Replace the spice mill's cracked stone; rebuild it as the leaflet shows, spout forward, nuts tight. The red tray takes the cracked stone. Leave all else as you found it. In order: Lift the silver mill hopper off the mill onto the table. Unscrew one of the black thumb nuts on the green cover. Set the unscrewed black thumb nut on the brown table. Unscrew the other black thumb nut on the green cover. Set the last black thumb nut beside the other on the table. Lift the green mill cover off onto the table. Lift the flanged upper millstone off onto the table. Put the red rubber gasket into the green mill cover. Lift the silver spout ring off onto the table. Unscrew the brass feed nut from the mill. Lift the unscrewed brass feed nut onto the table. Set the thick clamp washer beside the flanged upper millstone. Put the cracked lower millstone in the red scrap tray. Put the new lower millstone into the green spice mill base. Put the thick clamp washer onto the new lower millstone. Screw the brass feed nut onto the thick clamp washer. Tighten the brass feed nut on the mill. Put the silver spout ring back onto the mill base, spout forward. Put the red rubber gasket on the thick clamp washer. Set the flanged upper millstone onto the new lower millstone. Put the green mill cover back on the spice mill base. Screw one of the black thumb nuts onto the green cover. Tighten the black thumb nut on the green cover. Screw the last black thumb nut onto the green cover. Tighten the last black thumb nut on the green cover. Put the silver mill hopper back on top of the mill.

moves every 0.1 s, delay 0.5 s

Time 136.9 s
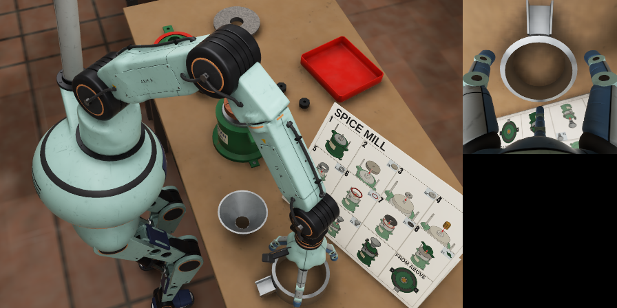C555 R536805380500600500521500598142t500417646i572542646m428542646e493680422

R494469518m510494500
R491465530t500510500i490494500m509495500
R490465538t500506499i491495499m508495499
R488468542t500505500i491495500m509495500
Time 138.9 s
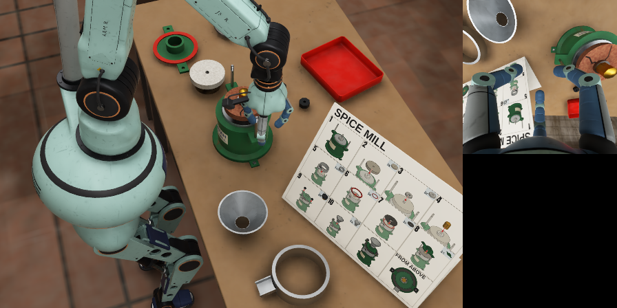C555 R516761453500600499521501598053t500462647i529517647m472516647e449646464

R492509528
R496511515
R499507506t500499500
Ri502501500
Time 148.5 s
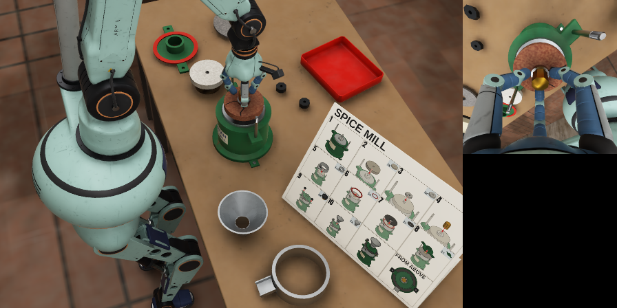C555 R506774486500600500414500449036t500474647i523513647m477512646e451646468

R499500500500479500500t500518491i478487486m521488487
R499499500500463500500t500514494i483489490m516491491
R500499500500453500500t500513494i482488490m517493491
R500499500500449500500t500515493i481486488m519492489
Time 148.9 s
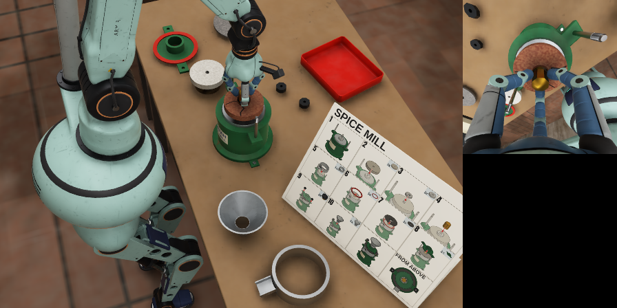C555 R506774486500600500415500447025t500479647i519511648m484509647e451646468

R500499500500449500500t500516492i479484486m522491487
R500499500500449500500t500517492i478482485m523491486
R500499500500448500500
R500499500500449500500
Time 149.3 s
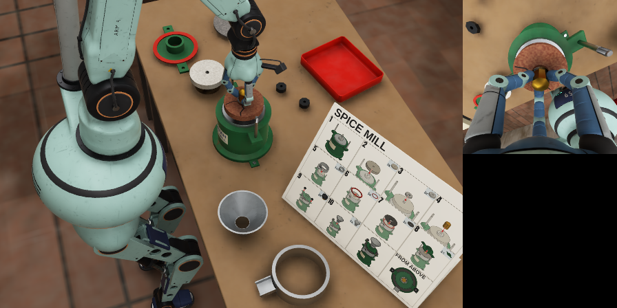C555 R506775486500600500435500424020t500481646i517512646m486506646e451646468

R500499500500447500500
R500499500500447500500m524491486
R500499501500449500500
R500499501500449500500i478481484m524492485
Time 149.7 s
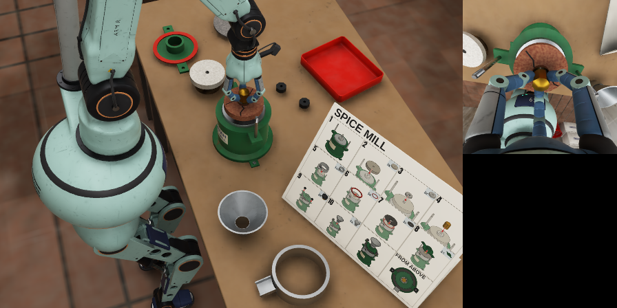C555 R506775486500600500508500400020t500482646i517512646m486506646e451646468

R500499501500448500500
R500499501500449500500
R500499502500448500500
R500499502500448500500i479480484m525492485
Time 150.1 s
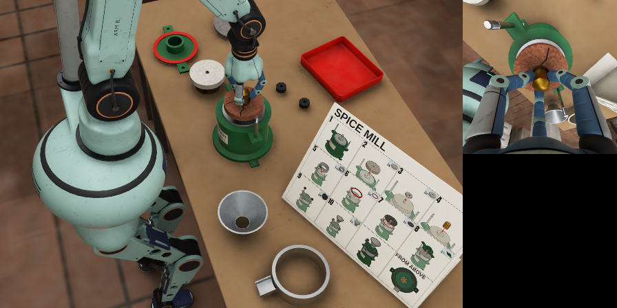C555 R506774485500600500576500435020t500482646i517512646m486507646e451646468

R499499502500449500500
R499499502500449501500
R499499502500448501500
R498499502500448500500i479480484m525493485
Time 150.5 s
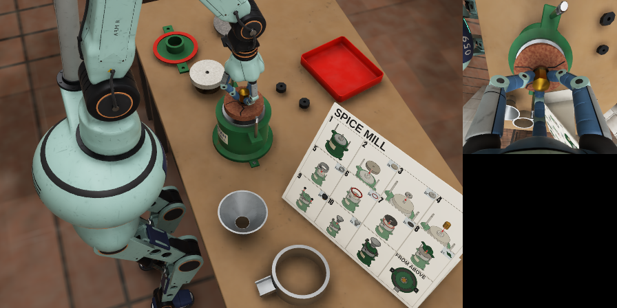C555 R506774485501600500600499508020t500483646i517512646m486507646e451646468

R498499502500448500500
R498499501500447500500
R497499501500448500500
R497499501500449500500
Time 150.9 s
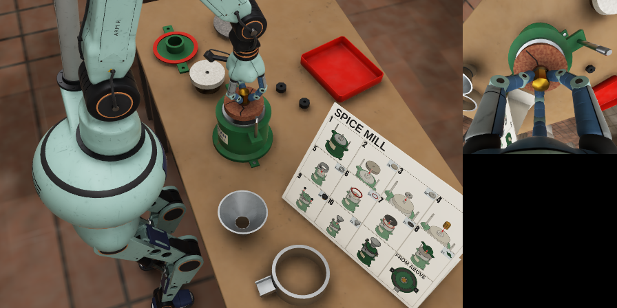C555 R507774485500600500565500576020t500482646i517512646m486507646e452646468

R497499500500449500500t500517491m525494485
R497499500500449500500
R497499500499448500500
R497499500499448500500
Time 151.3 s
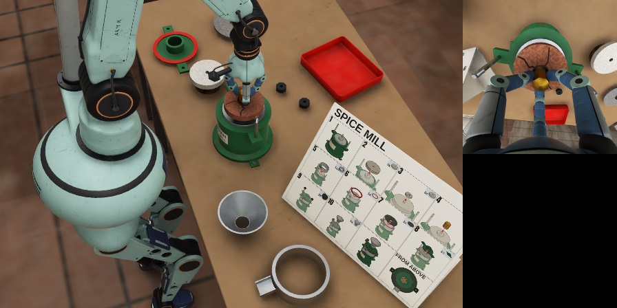C555 R507774486500600500492500600020t500482646i517511646m487507646e452646468

R498499499500448500500
R498499499500451500500
R499499499500470500500
Rm524495486
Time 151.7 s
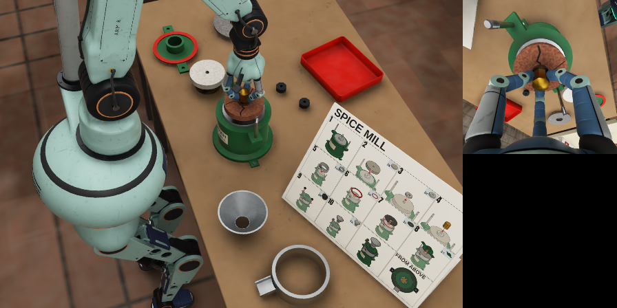C555 R507774486500600500424500565020t500482646i518511646m487507646e452646468

R499499498500499500500
hold
R500500500
hold
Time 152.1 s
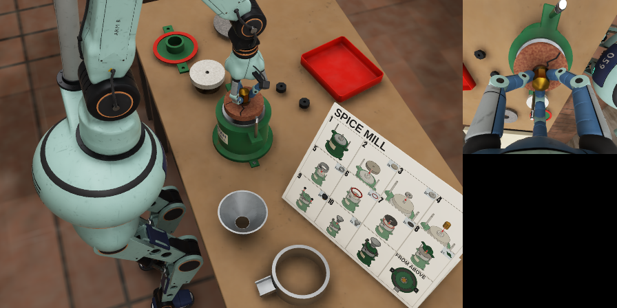C555 R506774486500600500400500494020t500482646i518510646m488508645e451646468

Ri476483484m522493487
hold
R500500500500500500500
hold
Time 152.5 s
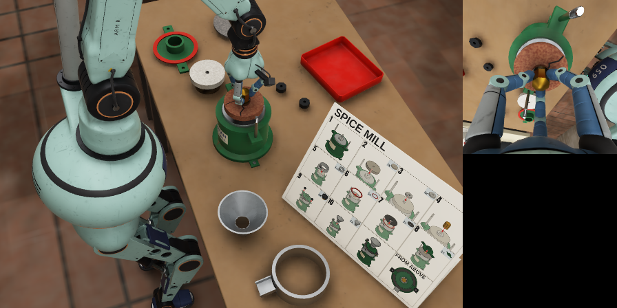C555 R506774486500600500401500484020t500482646i519510646m488508645e451646468

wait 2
Rt500516492i476485485m519492488
R500499499500501500500t500508497i488492494m510497495
R500499498500502501500t500499500i500500501m500501500
Rt500498500i502501500m498501500
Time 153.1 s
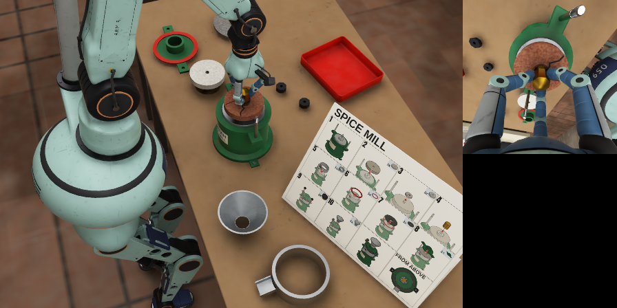C555 R506774487500600500401500484020t500482646i520510647m489509645e452646468

R499499498500505500500t500496500i504502500m497502500
R500500498500521500500t500495500i504503499m493504500
R500500499500539500500t500494500i502502500m491504500
R501500500500548500500t500496500i500501500m493502501
R501500500500550500500t500499500i499500500
R500500500500551500500
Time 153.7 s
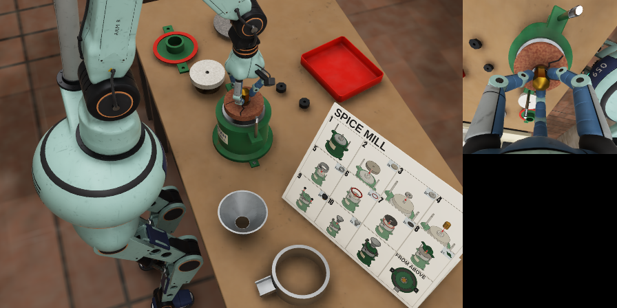C555 R506774486500600500401500486024t500480646i521511647m487510646e452646468

R500500500500551500500i499500500
R500500500500551500500
R501500499500551500500
R500500499500552500500
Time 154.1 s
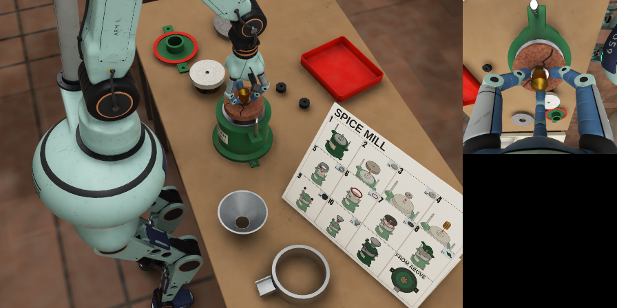C555 R506774486500600500407500536037t500473646i524513647m479513646e452646468

R500500500500551500500
R500500500500551500500
R500500499500551500500
R500500499500551500500
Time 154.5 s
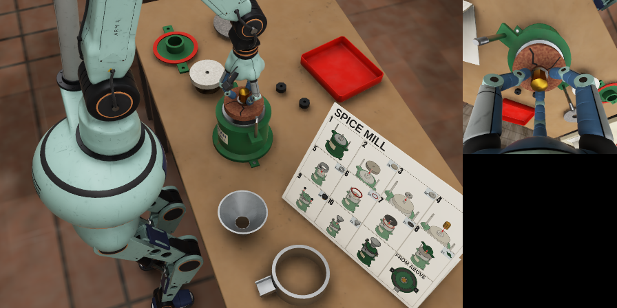C555 R506774486500600500458500591036t500474646i523513647m477513647e451646468

R499500500500551500500
R499500500500552500500
R499500500501550500500
R499500500501550500500
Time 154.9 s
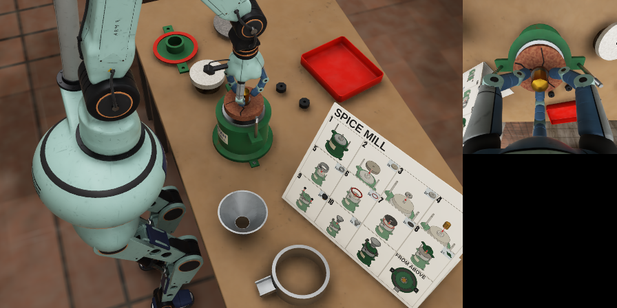C555 R506774486500600500534500594036t500474646i523513647m477513647e451646468

R500500500500552500500
R500500500500552500500
R499500500500551500500
R499500500500550500500
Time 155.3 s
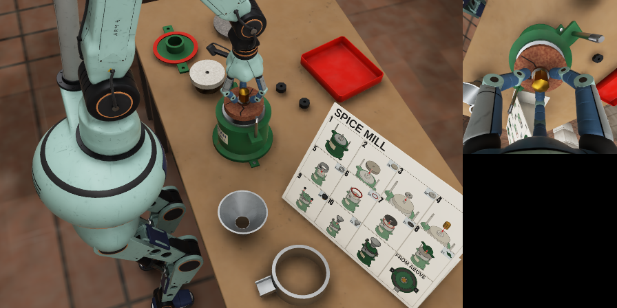C555 R506774485500600500591500542036t500474646i523513647m477513647e451646468

R499500501500551500500
R500500501500552500500
R500500501500552500500
R500500501500552500500
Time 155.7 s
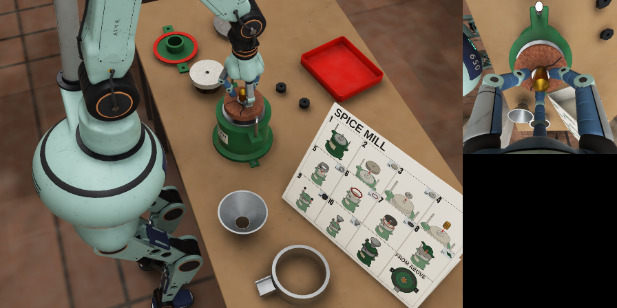C555 R506774485500600500594500466036t500474646i523513647m477513647e451646468

R500500500500551500500
R500500500500550500500
R500500501500551500500
R501500501500551500500
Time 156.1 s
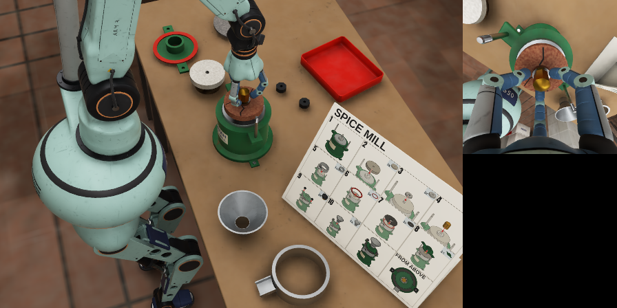C555 R506774486500600500544500410036t500474646i523513647m477513647e451646468

R501500500500548500500
R500500500500530500500
hold
hold
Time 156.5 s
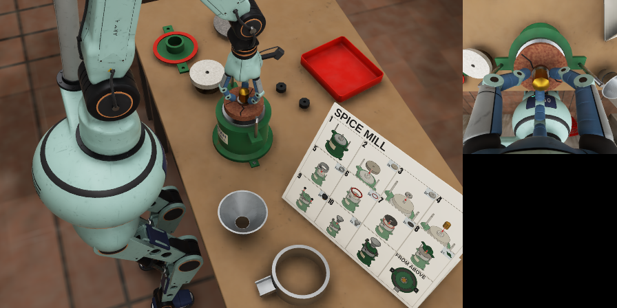C555 R506774486500600500468500405036t500474646i523513647m477513647e451646468

hold
R500500500500499500500t500510500i495497500m505497500
R500500500500498500500
Rt500505500i495497500m505497500
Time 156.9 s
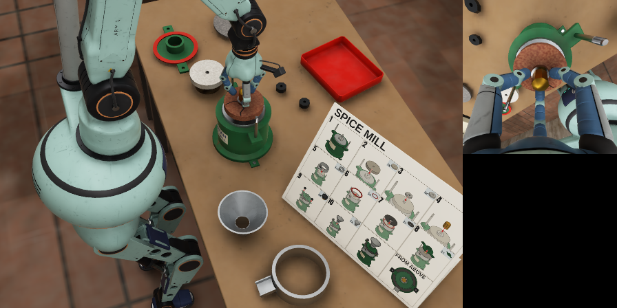C555 R506774486500600500417500444036t500474646i523513647m477513647e451646468

R500500500500498500500t500499500i499500500m505497500
R500500500500498500500t500503499i498499499m501499499
R500500500500495500500t500511496i489493495m509495495
R500500500500480500500t500518492i480488489m517490489
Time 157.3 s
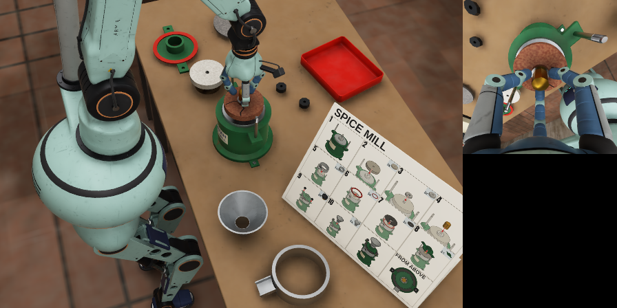C555 R506774486500600500417500444030t500479647i521512647m479512647e451646468

R499500500500463500500t500521489i476485484m522487486
R499500499500453500500t500515493i483488490m514491492
R499499499500450500500t500516492i482486489m515490491
R499499500500449500500t500518491i480485487m518489489
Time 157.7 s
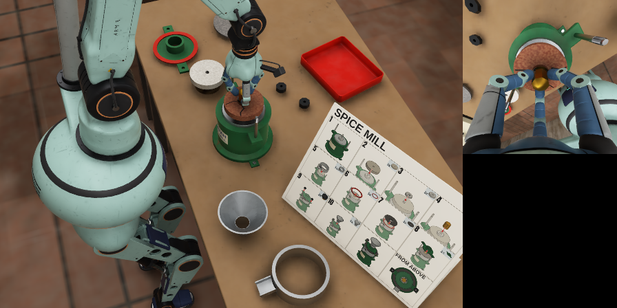C555 R506774486500600500419500441024t500480647i519511647m484509646e451646468

R499499500500449500500t500520489i478484485m520488487
R499499500500449500500t500519490i478483485
R500499500500449500500
R500499500500448500500
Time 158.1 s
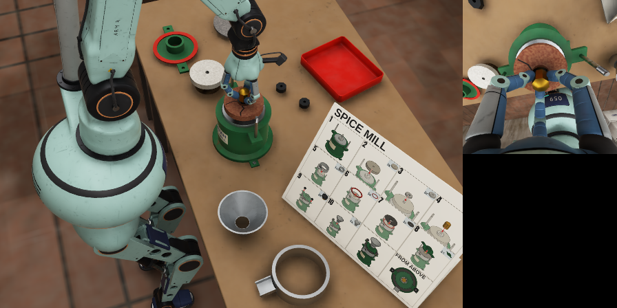C555 R506774486500600500464500407021t500482647i517512646m486509645e451646468

R500499500500449500500
R500499500500449500500
R500499500500449500500
R500499501500448500500
